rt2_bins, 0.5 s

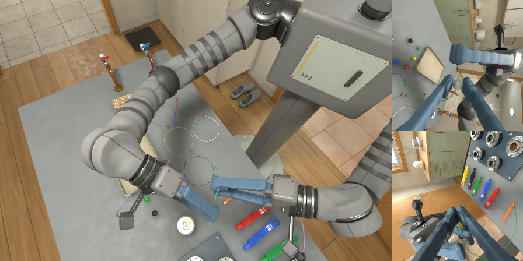R 595 -107 318, -9 84 -54, 7 -53 -84, 0. L 536 -119 320, 27 -90 -35, -2 -37 93, 19. Camera 664 -120 815, -40 -22 -89, -52 86 3

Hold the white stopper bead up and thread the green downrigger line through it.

0 144 131 134 128 127 120 255 128 128 127 140 57 113 222
